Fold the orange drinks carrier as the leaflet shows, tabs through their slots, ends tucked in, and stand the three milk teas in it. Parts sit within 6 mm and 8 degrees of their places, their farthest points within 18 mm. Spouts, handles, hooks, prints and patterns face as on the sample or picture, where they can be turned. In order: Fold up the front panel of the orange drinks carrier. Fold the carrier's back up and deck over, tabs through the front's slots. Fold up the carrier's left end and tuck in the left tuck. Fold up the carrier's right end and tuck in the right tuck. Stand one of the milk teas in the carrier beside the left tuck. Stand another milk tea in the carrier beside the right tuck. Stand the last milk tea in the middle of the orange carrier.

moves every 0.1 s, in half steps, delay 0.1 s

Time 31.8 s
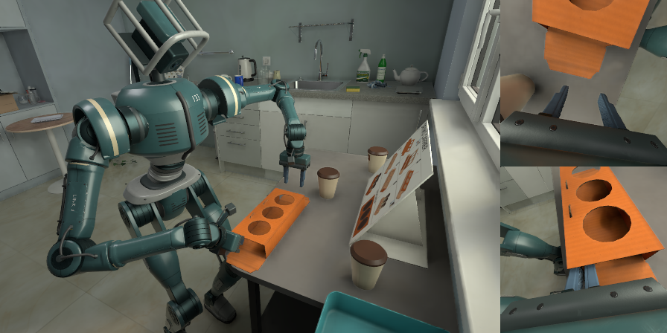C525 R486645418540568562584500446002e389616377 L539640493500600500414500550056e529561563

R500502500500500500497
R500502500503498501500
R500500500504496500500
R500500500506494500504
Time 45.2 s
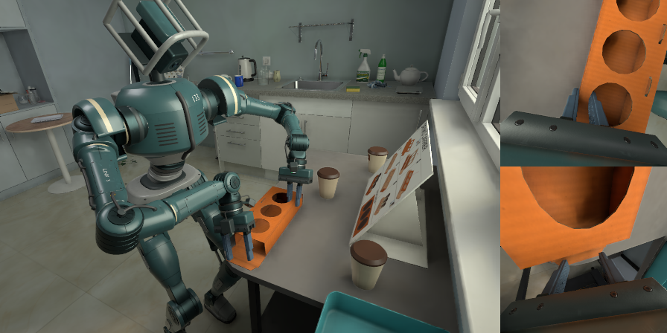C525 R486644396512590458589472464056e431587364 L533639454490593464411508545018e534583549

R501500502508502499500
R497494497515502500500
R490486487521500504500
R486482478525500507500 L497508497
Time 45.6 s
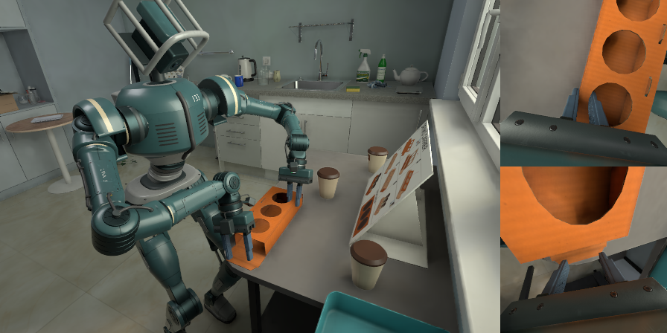C525 R485642396510594466589476462056e427586362 L533639454490593464411508545018e534583549

R487486475529502507500 L492504492497500503500
R487492475530504509500 L487500486493500505500
R485496474530504509500 L491498489492500506500
R485496476529504507500 L496498495493500505500
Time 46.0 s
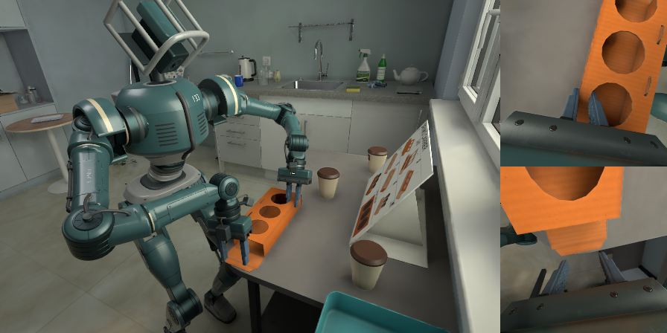C525 R482640390503599489589492456056e418584357 L532639452488591461411507545018e534584549

R488496481525504507500
R492498486518502506500
L500500500498500501500
R498500496503500501500
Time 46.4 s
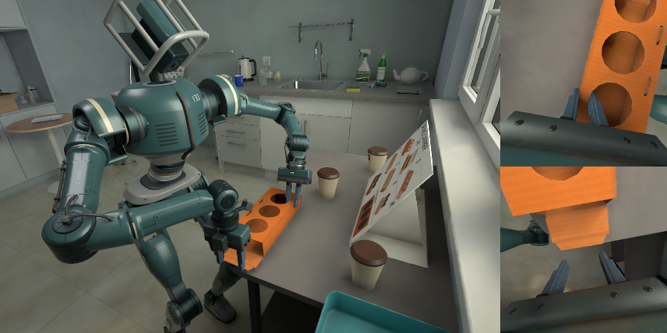C525 R480639388500600500589500454056e413583355 L531639452487591460411507545018e534583549

hold
hold
hold
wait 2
R502516504
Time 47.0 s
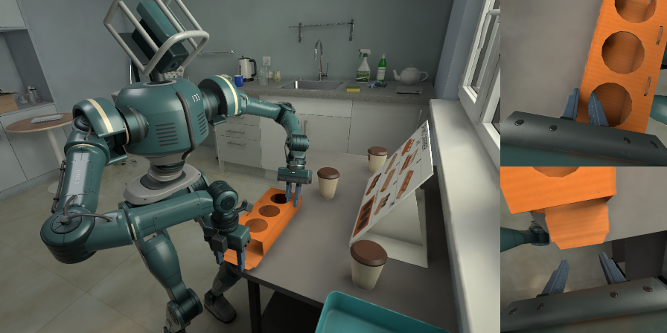C525 R480639387500600500589500454056e413583355 L531639452487591460411508545018e534583549

R503532507500502500500
R503536507
R502526506
R502514506498500501500
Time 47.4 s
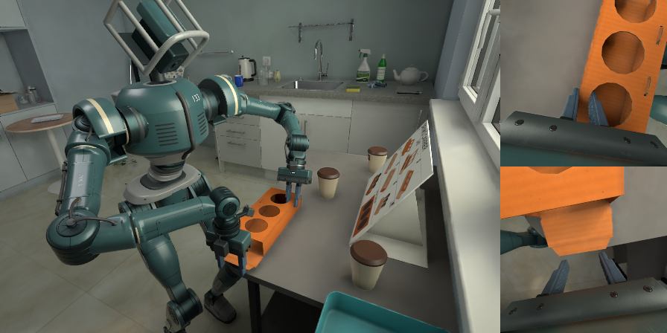C525 R481645389500600500589500454056e414586357 L532639452487591460411508545018e534583549

R503504507496500502500
R505498507494500502500
R505498507494500502500 L500502500
R504496505482498499500 L499504498504500498500
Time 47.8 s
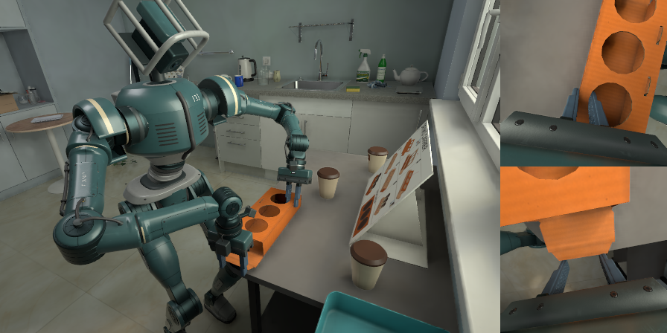C525 R482646390499600497588500453056e417586358 L532639452487591460411508545018e534583549

R503492507469496498500 L498506496506500498500
R506484508462496498500 L498508496506500498500
R508480514464494498500 L498508496506500498500
R509482516465492495500
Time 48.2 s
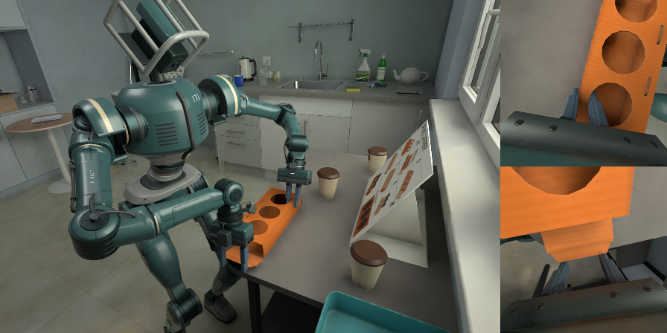C525 R482643390499596472589488456056e425584360 L532639452490593464411508546018e534585547

R510490520467488494500e552484520
R510498520471486497500e554478521
R511506521476486499500e552476521 L496508495
R512512523491488499500e535482516
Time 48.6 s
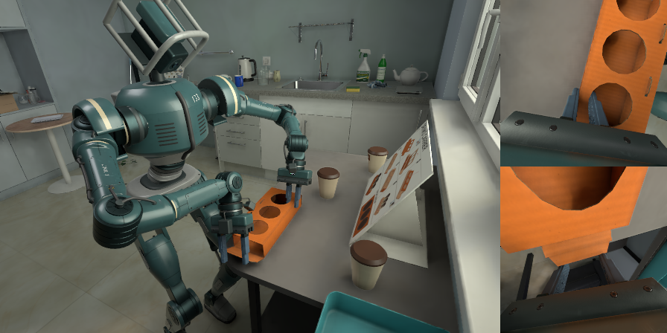C525 R483641391503586449590476465056e435580364 L532639453490593465411508545018e534585547

R510514524507492495500e512488503
R505510511517500489500e483492485
R502508506522504484500e467500479
R502504504516504487500e471504484
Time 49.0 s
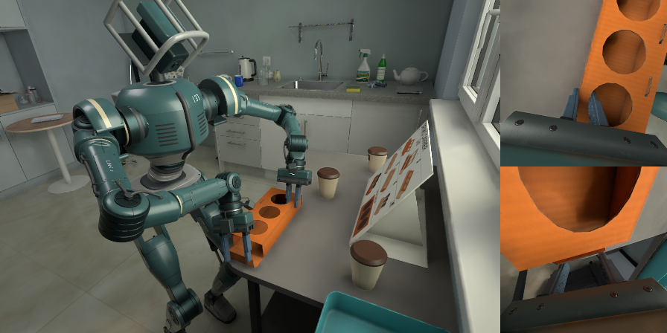C525 R485643394510589456589472464056e433579362 L532639452490593465411508546018e534585547

hold
hold
hold
hold
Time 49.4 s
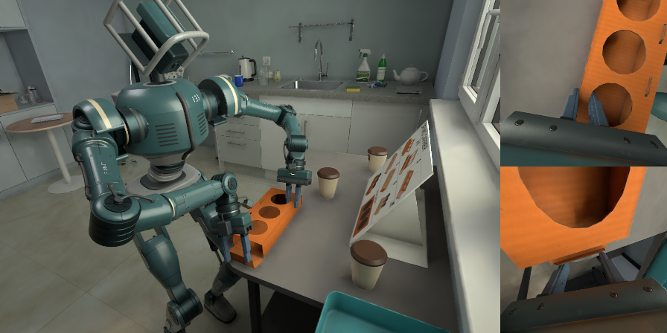C525 R485643394512590458588471462056e432579361 L532639452490593465411508546018e534585547

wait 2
R502500504504500498500
R500500506506502500500
R499498507507500501500
R501496508509496505500
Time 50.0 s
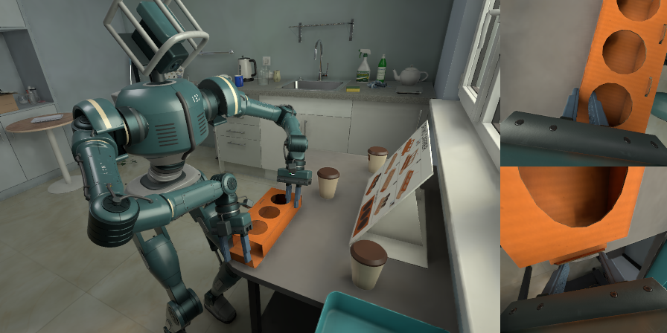C525 R485643395512591460588471461056e431579361 L532639452490593465412508546018e534585547

R504492509511494506500
R506488508514496507500
R508486510510496509500
R510486513507498512500
